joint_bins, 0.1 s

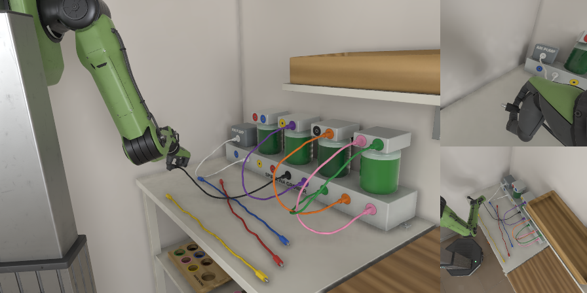R joints -8 17 92 -42 59, 479 -285 61, 29 27 -92, 74 -67 4, 2, tips 18 34 105, 18 58 108, 7 44 63, -10 42 57. Torso joints 928. Base. Camera -771 -463 508, 96 0 -28, -2 -100 -6

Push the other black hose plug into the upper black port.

121 138 140 119 138 0 128 128 128 128 128 128 128 128 128 127 129 127 128 128 128 128
